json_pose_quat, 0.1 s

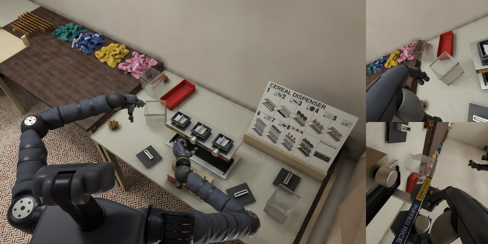R 563 -200 193, 79 -47 -38, 51 86 0, 57, tips 15 11 124, 23 83 125, 6 83 125, -10 40 66, -21 39 59. L 651 69 308, 0 1 -100, -100 3 0, 77, tips 15 -1 124, 24 -92 126, 6 -93 126, -10 -40 66, -22 -39 59. Base. Camera -195 -320 1337, 61 11 -78, 12 -99 -5
{"right": {"position": [0.563, -0.200, 0.193], "rotation": [0.536, 0.219, 0.802, -0.148], "gripper": 0.057, "thumb": [0.015, 0.011, 0.124], "index": [0.023, 0.083, 0.125], "middle": [0.006, 0.083, 0.125], "ring": [-0.010, 0.040, 0.066], "little": [-0.021, 0.039, 0.059]}, "left": {"position": [0.651, 0.069, 0.308], "rotation": [0.003, -0.695, 0.719, 0.001], "gripper": 0.077, "thumb": [0.015, -0.001, 0.124], "index": [0.024, -0.092, 0.126], "middle": [0.006, -0.093, 0.126], "ring": [-0.010, -0.040, 0.066], "little": [-0.022, -0.039, 0.059]}, "base": [0.000, 0.000, 0.000]}

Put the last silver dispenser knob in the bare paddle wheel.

{"right": {"position": [0.536, -0.184, 0.194], "rotation": [0.510, 0.251, 0.811, -0.137], "gripper": 0.058, "thumb": [0.015, 0.010, 0.124]}, "left": {"middle": [0.006, -0.093, 0.125], "ring": [-0.010, -0.041, 0.065], "little": [-0.021, -0.039, 0.059]}}
